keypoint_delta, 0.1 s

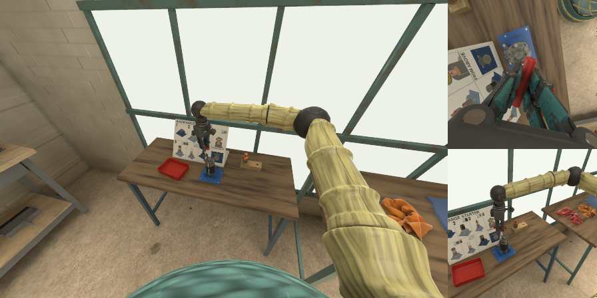R -115 554 682, 1 100 0, -74 1 -68, 14. Camera 820, 0 64 76, 100 0 0

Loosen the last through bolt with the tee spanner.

R502500498479501496514500505
